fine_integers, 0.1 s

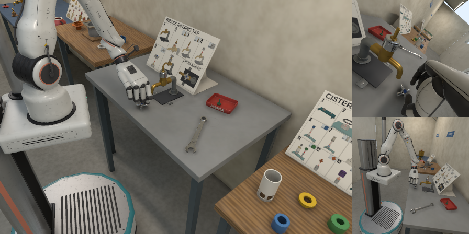R 416 99 875, 1 -5 -100, 42 -90 5, 18, tips 24 39 155, 24 94 156, 9 62 105, -14 57 94, -30 56 84. Base. Camera 223 -875 1570, 28 73 -62, 94 -33 4
41604,9926,87504,30156,6722,50,1787,2397,3877,15475,2425,9417,15648,903,6171,10543,-1377,5709,9367,-3038,5558,8434,0,0,0

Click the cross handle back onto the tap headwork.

42210,10050,85843,30100,6845,120,1427,2397,4277,15475,2425,9117,15648,900,6174,10556,-1383,5663,9338,-3012,5558,8435,5,-13,-2
